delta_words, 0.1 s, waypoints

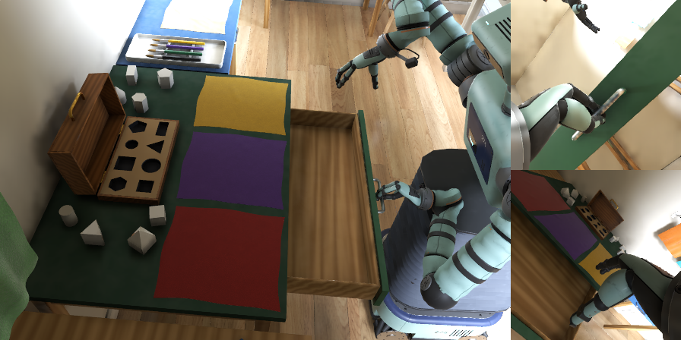R 314 727 935, 0 100 0, -100 0 3, 81, tips 13 -10 103, 18 89 104, 3 90 105. L 409 994 761, -85 53 5, 53 85 -3, 0, tips 12 -35 103, 17 -39 103, 4 -36 102. Base. Camera 1728, 4 76 65, 100 -5 0

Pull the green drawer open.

R right 1 up 1 tipaway 0 L right 4 up 6 away 1 tipaway 0 open 1t500501500i500497500m499497500 B500500500
